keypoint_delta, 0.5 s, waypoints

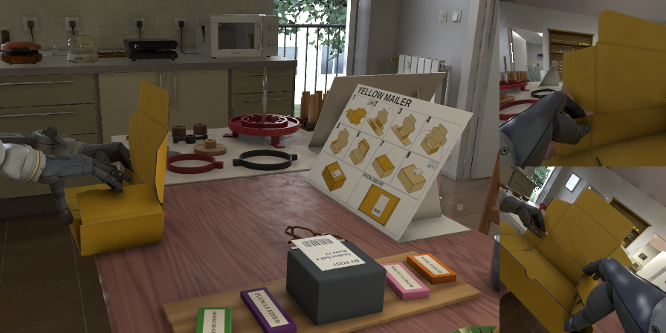R -303 371 960, 32 90 28, 68 -43 60, 96, tips 15 -9 124, 21 102 125, 3 102 125, -13 97 121, -28 97 106. L -289 407 1225, 66 59 -46, -75 47 -46, 0, tips 17 -41 123, 20 -57 126, 5 -52 124, -12 -49 122, -28 -51 109. Base. Camera 1219, 0 30 96, 100 -1 0

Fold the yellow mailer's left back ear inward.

R525502520471494461440539498t500500501i500499500m501499500r500500500l500501500 L501502500496501498502497502t498484493i500517493m500503498r500500500l500500500 B500500500
